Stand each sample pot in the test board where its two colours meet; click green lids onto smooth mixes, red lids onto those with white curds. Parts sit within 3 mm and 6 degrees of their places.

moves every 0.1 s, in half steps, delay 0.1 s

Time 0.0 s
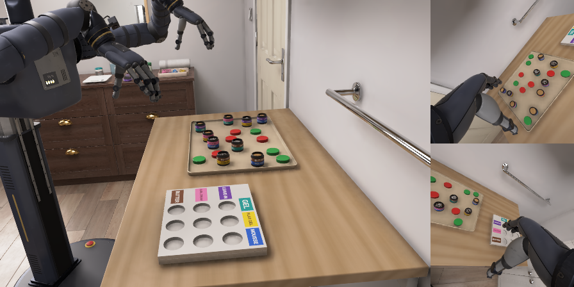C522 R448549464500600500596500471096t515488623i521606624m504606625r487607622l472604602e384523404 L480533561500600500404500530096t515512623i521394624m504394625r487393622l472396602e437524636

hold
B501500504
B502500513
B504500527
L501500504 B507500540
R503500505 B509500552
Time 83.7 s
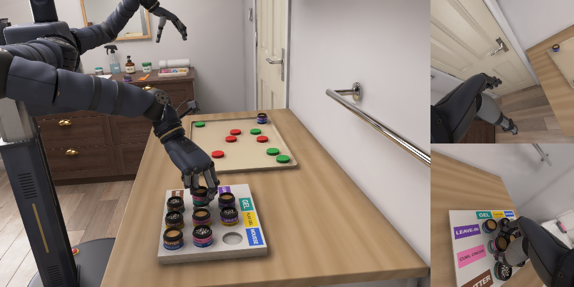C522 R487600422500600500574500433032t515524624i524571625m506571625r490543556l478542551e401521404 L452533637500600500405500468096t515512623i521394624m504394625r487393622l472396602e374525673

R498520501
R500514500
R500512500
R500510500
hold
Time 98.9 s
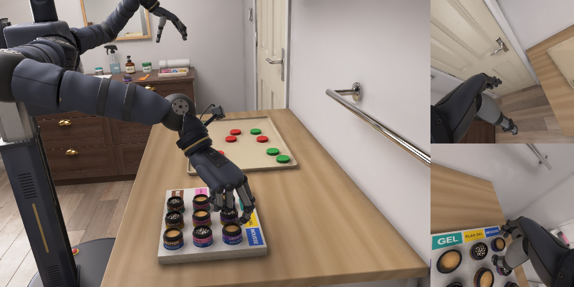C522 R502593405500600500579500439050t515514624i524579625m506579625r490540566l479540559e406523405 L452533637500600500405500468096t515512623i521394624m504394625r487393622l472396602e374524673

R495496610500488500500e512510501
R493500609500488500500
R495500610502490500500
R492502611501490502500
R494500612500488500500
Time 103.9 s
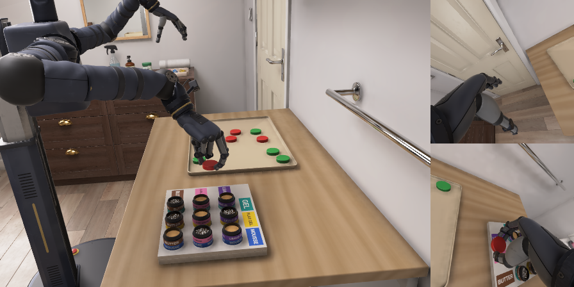C522 R492590442501600500586500449034t515522624i524571625m506570625r490541557l478541551e406523405 L452533637500600500405500468096t515512623i521394624m504394625r487393622l472396602e373524673

R491500391500510500500e444482493
R490500393500510500500t501517496i499492498
R492500393500510500500
R492500393500510500500
R492502395500510500500t501516496
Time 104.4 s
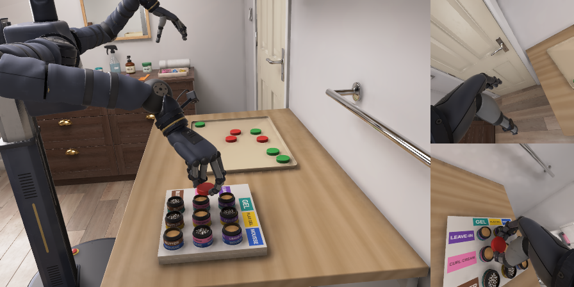C522 R490591412500600500581500441033t515522624i524571625m506570625r490543556l478542551e395519404 L452533637500600500405500468096t515512623i521394624m504394625r487393622l472396602e373524673

R490504401498512500500e482498500
R493508424498512500500
R497510452500510500500t501517496
R499506477t501519496m500491497
R499502494i499492498
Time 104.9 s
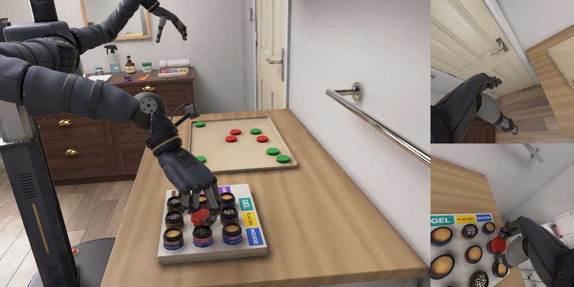C522 R488593392500600501575501434033t515522624i524571625m506570625r490543556l478542551e393519404 L452533637500600500405500468096t515512623i521394624m504394625r487393622l472396602e374524673

hold
Rt501518496
Rt501517496
R502508500
R502518500t501516496i498493498m500492497
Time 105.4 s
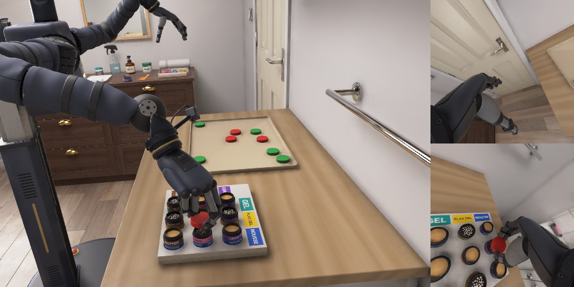C522 R488593392500600500575500433033t515522624i524571625m506570625r490543556l478542551e393519404 L452533637500600500405500468096t515512623i521394624m504394625r487393622l472396602e374524673

R500520500
R500518500
R500514500t502520495i499491498m500490497
R500510500t502523494i499489498m500489496
R498508500t502524494m500488496
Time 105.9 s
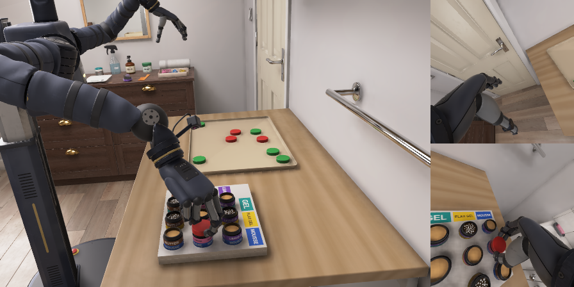C522 R489598392500600500575500434033t515522624i524571625m506570625r490543556l478542551e395519404 L452533637500600500405500468096t515512623i521394624m504394625r487393622l472396602e374524673

R498506500
R500504500t502522494m499489496
Rt501520495i499490498m499490497
Rt501518495i499491498
Rt501518496i499492498m500491497
Rt501513497i499494499m500493498
Rt500505500i500498500m500498500
